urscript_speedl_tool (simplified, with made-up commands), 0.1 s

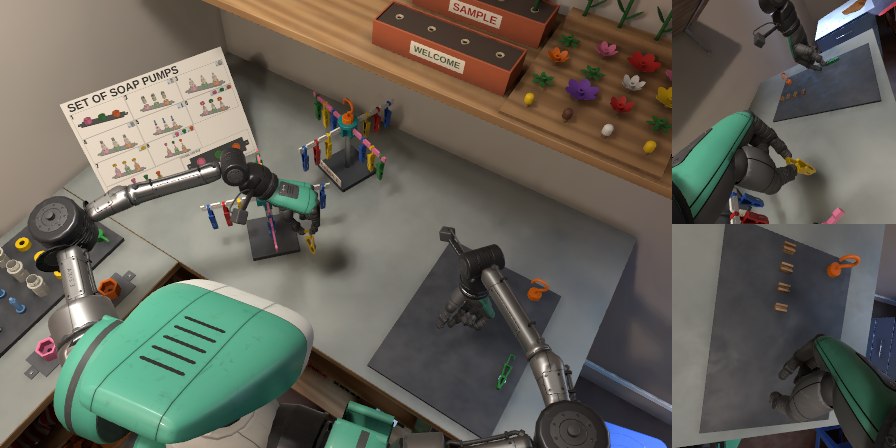R 229 1070 505, -50 80 -32, 74 59 33, 9, tips 15 30 124, 15 64 126, 7 44 74, -10 40 66, -21 39 59. L -66 976 677, 15 99 -2, -99 16 5, 1, tips 16 -35 124, 16 -56 125, 6 -45 63, -10 -43 56, -22 -42 51. Base. Camera 1181, 0 82 58, 100 0 0

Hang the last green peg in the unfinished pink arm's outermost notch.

right: speedl(in_tool([-0.157, 0.153, -0.007, -0.54, 0.25, 1.42]), a=5)
right: rq_move(230)
right: set_thumb([0.000, 0.000, 0.000])
right: set_index([0.000, 0.000, 0.000])
right: set_middle([0.000, 0.000, 0.000])
right: set_ring([0.000, 0.000, 0.000])
right: set_little([0.000, 0.000, 0.000])
left: speedl(in_tool([-0.062, 0.060, -0.027, -0.23, -0.10, -0.59]), a=5)
left: rq_move(255)
left: set_thumb([0.000, 0.000, 0.000])
left: set_index([0.000, 0.000, 0.000])
left: set_middle([0.000, 0.000, 0.000])
left: set_ring([0.000, 0.000, 0.000])
left: set_little([0.000, 0.000, 0.000])
set_base([0.000, 0.000, 0.00])
